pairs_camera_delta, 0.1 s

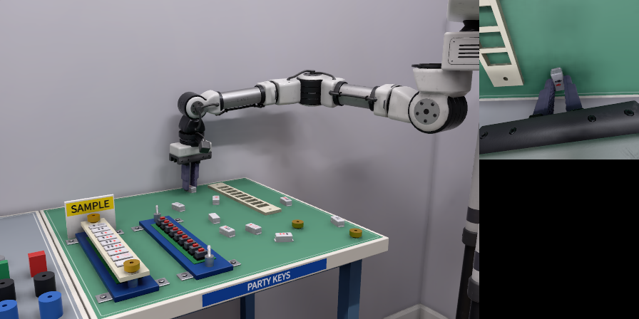R -140 69 1258, -7 95 30, -73 16 -66, 16. Base. Camera 1186, -1 -98 -22

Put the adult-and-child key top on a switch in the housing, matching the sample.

position x=+0 y=-9 z=-2 rotation rx=+0.0 ry=+0.5 rz=+0.1 grip=-6 | base forward=+0 left=+0 turn_left=+0.0
